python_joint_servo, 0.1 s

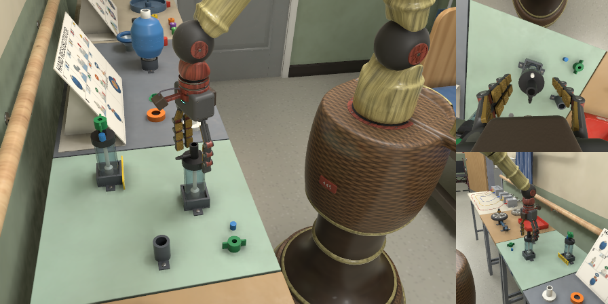R joints 16 10 35 93 0 42 168, 548 -145 151, 0 0 -100, 7 100 0, 94. Torso joints 188. Camera 976 507 759, -50 -62 -61, -79 61 4
arm.servo_j([0.277, 0.168, 0.611, 1.626, 0.009, 0.729, 2.929])
arm.gripper.move(0.094)
torso.move(0.188)

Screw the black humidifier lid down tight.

arm.servo_j([0.277, 0.170, 0.610, 1.623, 0.008, 0.731, 2.929])
arm.gripper.move(0.106)
